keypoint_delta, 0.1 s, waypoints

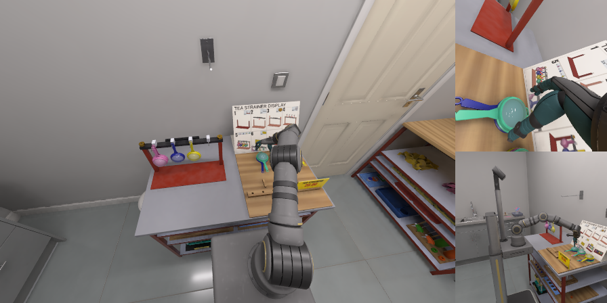R 215 658 614, 0 100 0, -84 0 54, 81, tips 13 -9 104, 18 85 105, 4 87 105. Base. Head -8 47. Camera 1554, 0 73 68, 100 0 0

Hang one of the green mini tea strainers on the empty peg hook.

R500510500t500500500i500502499m500500500 B500499500
